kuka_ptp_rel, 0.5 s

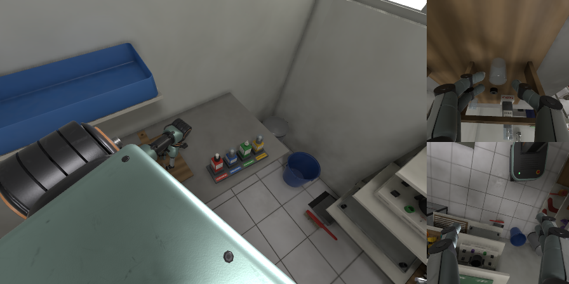R joints -6 77 124 76 -93 -57, 375 -404 368, 0 0 -100, 0 100 0, 126, tips 0 -75 146, 12 74 147, -12 74 147. L joints -1 30 72 15 -100 60, 280 505 80, -46 20 -86, -37 -93 -1, 47, tips 0 33 146, 12 -31 147, -12 -31 147. Torso joints 924. Base. Head 40 55. Camera 108 46 875, 44 37 -82, 64 -77 0

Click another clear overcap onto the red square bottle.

L: PTP_REL {A1 -0.03, A2 -0.94, A3 -4.15, A4 -0.98, A5 4.12, A6 -0.74}
L: GRIP(47.0)
